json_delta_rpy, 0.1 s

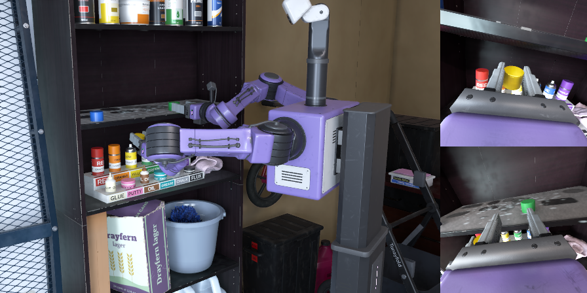R 544 16 1181, 98 -22 5, -22 -98 0, 55. L 639 141 1080, 93 -29 23, -30 -95 0, 38. Base. Camera -499 1412 1422, 52 -83 -22, -85 -53 0

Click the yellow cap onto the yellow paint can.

{"right": {"position": {"x": 12.1, "y": -11.6, "z": 13.6}, "rotation": {"roll": -0.4, "pitch": 0.5, "yaw": -0.9}}, "left": {"position": {"x": 13.7, "y": -13.8, "z": -7.4}, "rotation": {"roll": -0.5, "pitch": -0.8, "yaw": 0.1}, "grip": 0.30}}
